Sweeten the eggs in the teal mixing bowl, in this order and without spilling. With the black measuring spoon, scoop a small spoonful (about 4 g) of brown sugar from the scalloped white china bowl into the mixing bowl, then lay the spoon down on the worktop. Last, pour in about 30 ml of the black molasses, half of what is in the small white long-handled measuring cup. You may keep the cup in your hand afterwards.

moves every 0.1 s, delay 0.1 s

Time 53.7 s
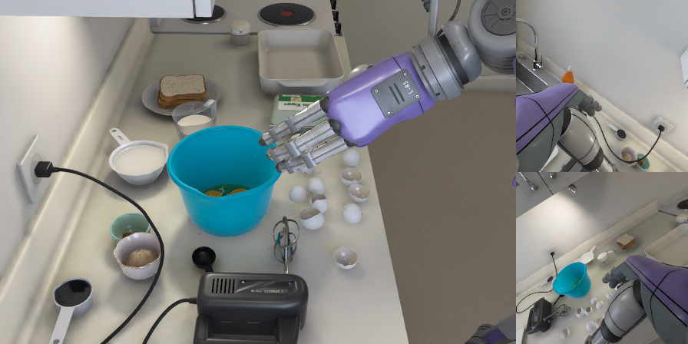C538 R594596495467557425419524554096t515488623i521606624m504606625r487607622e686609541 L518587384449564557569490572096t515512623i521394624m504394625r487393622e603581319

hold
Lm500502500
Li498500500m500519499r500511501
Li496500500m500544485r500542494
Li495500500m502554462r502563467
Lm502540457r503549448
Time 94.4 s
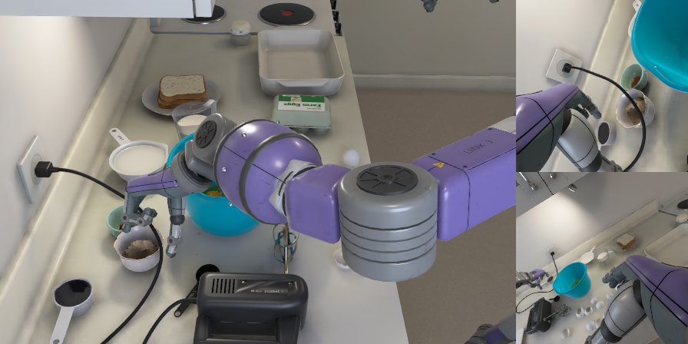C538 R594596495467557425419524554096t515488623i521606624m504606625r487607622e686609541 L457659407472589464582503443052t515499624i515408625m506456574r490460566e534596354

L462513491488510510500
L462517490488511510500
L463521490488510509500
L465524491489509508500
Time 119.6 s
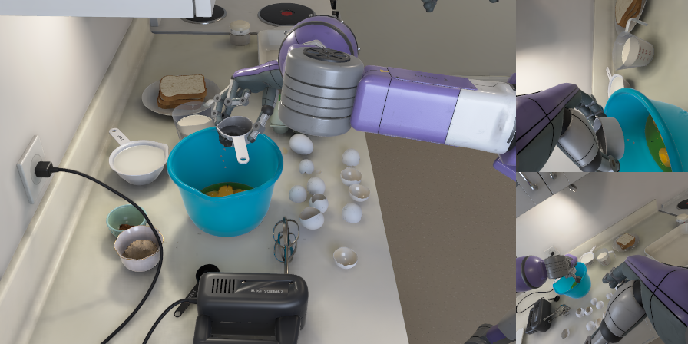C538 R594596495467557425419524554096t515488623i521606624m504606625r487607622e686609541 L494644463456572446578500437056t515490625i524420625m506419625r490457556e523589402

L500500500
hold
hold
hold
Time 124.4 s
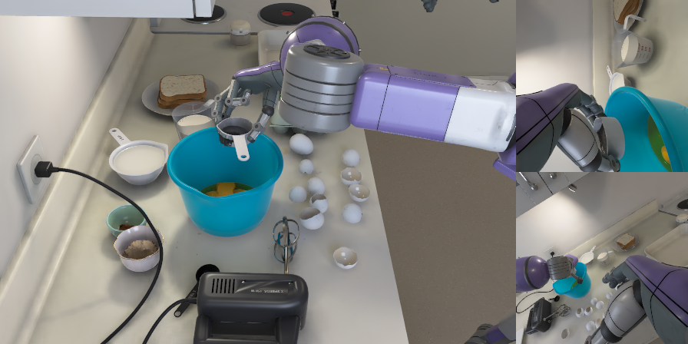C538 R594596495467557425419524554096t515488623i521606624m504606625r487607622e686609541 L494644463455570444578499437056t515490625i523420625m507419625r490457556e523589403

hold
hold
hold
hold
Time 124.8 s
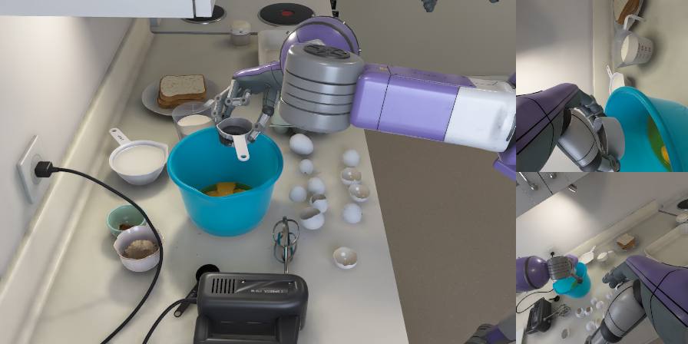C538 R594596495467557425419524554096t515488623i521606624m504606625r487607622e686609541 L494644463455570444578499437056t515490625i523420625m507419625r490457556e523589403

Li501506500m499507499
hold
hold
hold
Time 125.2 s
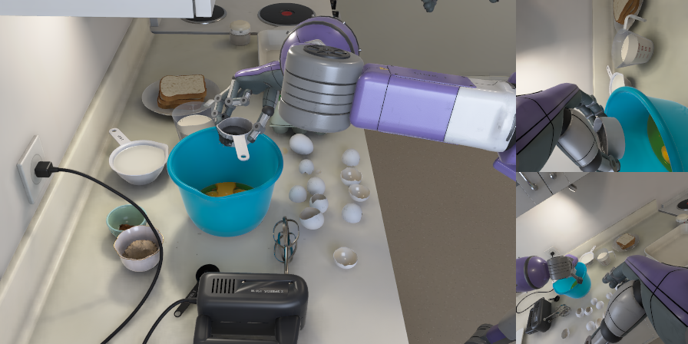C538 R594596495467557425419524554096t515488623i521606624m504606625r487607622e686609541 L494644463455570444578499437056t515490625i524420626m506419625r490457556e523589403

hold
hold
hold
hold
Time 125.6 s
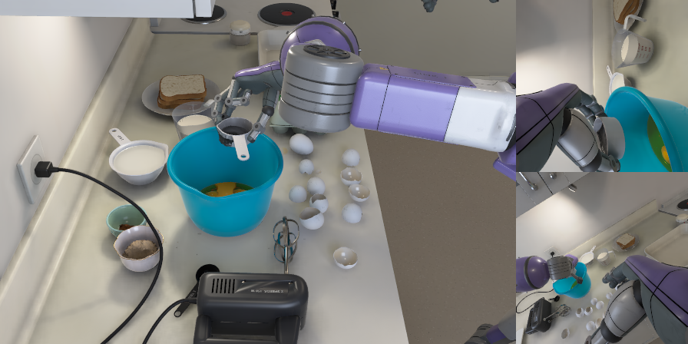C538 R594596495467557425419524554096t515488623i521606624m504606625r487607622e686609541 L494644463455570444578499437056t515490625i525420626m506418625r490457556e523589403

hold
hold
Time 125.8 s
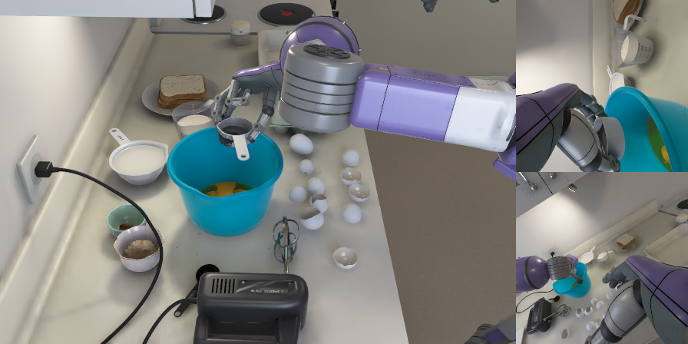C538 R594596495467557425419524554096t515488623i521606624m504606625r487607622e686609541 L494644463455570444578499437056t515490625i525420626m506418625r490457556e523589403

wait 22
Lt502488498i498506499
hold
hold
hold
Lt499487500i500505500m500506500
done
